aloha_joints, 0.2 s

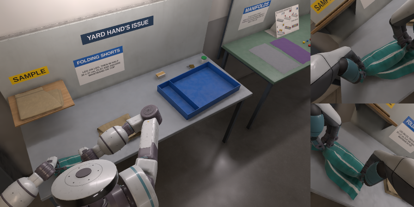R joints 116 41 -108 135 -145 86 -76, 577 -53 867, 4 0 -100, 100 -5 4, 0, tips 23 53 152, 25 71 155, 5 62 151. L joints 81 54 -66 132 36 -80 62, 609 134 871, 1 0 -100, -99 17 -1, 0, tips 24 -52 151, 31 -71 155, 6 -67 153. Torso joints 417. Base. Camera -345 8 2328, 57 -38 -73, -53 -85 2
[1.410, 0.945, -1.146, 2.309, 0.620, -1.405, 1.090, 0.00, 0.024, -0.052, 0.151, 0.031, -0.071, 0.155, 0.006, -0.067, 0.153, 2.027, 0.715, -1.882, 2.349, -2.525, 1.494, -1.322, 0.00, 0.023, 0.053, 0.152, 0.025, 0.071, 0.155, 0.005, 0.062, 0.151, 0.417, 0.000, 0.000, 0.000]

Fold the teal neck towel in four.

[1.428, 0.942, -1.141, 2.291, 0.691, -1.409, 1.050, 0.00, 0.025, -0.079, 0.138, 0.029, -0.048, 0.145, 0.007, -0.060, 0.149, 2.023, 0.705, -1.872, 2.353, -2.488, 1.523, -1.292, 0.00, 0.026, 0.082, 0.139, 0.029, 0.045, 0.144, 0.006, 0.056, 0.149, 0.417, 0.000, 0.000, 0.000]
